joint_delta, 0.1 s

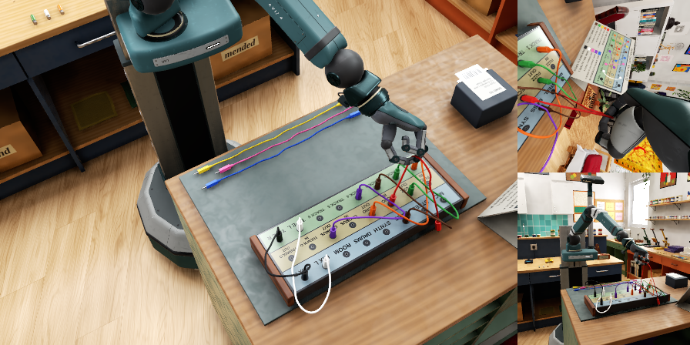R joints -27 43 81 -1 -62, 740 326 244, 70 -23 -67, 31 95 -1, 0, tips 17 42 107, 19 50 108, 6 45 62. Torso joints 705. Base. Camera 1245 -135 1147, -56 16 -81, 38 92 -7

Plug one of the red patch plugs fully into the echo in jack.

R498494496509503500t505524482i506479482m500500500 B500500500
